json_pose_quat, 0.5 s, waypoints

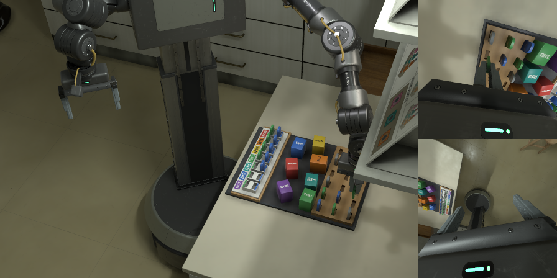R 543 -327 521, 0 0 -100, 0 -100 0, 110. L 646 369 96, 0 0 -100, -59 -81 0, 7. Base. Camera 1781 -226 1606, -69 10 -71, 22 97 -7
{"right": {"position": [0.543, -0.327, 0.521], "rotation": [0.000, -1.000, 0.000, 0.001], "gripper": 0.110}, "left": {"position": [0.646, 0.369, 0.096], "rotation": [0.000, -0.951, 0.308, -0.001], "gripper": 0.007}, "base": [0.000, 0.000, 0.000]}

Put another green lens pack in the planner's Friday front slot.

{"right": {"position": [0.542, -0.327, 0.521], "rotation": [0.000, -1.000, 0.000, 0.000]}, "left": {"position": [0.592, 0.310, 0.122], "rotation": [-0.001, -0.951, 0.308, 0.000], "gripper": 0.000}}
